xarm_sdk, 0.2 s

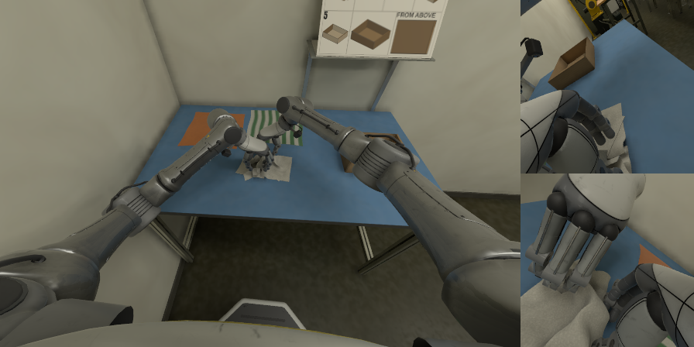R 730 28 835, -2 0 -100, 0 100 0, 32, tips 14 25 134, 25 75 135, 7 72 135, -11 73 132. L 625 58 857, 0 0 -100, -22 97 0, 39, tips 14 -23 134, 25 -78 135, 7 -78 135, -12 -79 131. Base. Head 5 50. Camera 134 7 1415, 64 6 -77, 9 -100 0
right.set_servo_cartesian([730.5, 27.9, 834.9, -179.9, -1.2, -179.8])
right.set_gripper_position(260)
right.move_thumb(14.4, 25.4, 134.3)
right.move_index(25.4, 74.9, 135.2)
right.move_middle(7.3, 71.9, 135.0)
right.move_ring(-11.1, 73.3, 131.6)
left.set_servo_cartesian([625.0, 58.4, 857.2, 180.0, 0.2, -167.1])
left.set_gripper_position(318)
left.move_thumb(14.1, -23.3, 134.0)
left.move_index(24.7, -78.3, 135.3)
left.move_middle(6.6, -78.3, 135.0)
left.move_ring(-11.5, -79.1, 131.2)
base.move(0.0, 0.0, 0.0)
head.move(4.9, 49.9)

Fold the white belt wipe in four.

right.set_servo_cartesian([730.3, 27.5, 842.6, -179.9, -1.2, -179.7])
right.set_gripper_position(336)
right.move_thumb(14.4, 22.4, 134.3)
right.move_index(24.8, 79.2, 135.4)
right.move_middle(6.4, 79.0, 135.2)
right.move_ring(-11.1, 78.8, 131.1)
left.set_servo_cartesian([627.9, 72.2, 866.2, 180.0, 0.2, -158.6])
left.set_gripper_position(319)
left.move_thumb(14.0, -23.1, 134.0)
left.move_index(25.2, -79.0, 134.8)
left.move_middle(6.6, -78.1, 134.9)
left.move_ring(-11.5, -78.4, 131.2)
